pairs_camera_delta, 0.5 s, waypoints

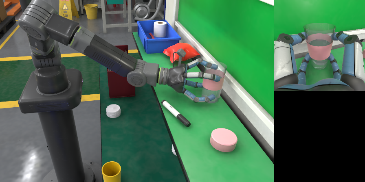R 252 -30 797, 98 13 -14, -16 97 -19, 86, tips 0 -52 146, 50 2 146, 2 49 146, -48 -2 146. Camera 1460, 0 -84 -54

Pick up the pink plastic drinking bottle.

position x=-2 y=-15 z=-12 rotation rx=+0.0 ry=+0.1 rz=+0.0 grip=-16 thumb thumb_x=+0 thumb_y=+11 thumb_z=-2 index index_x=-16 index_y=-4 index_z=-2 middle middle_x=-4 middle_y=-16 middle_z=-2 ring ring_x=+15 ring_y=+4 ring_z=-2
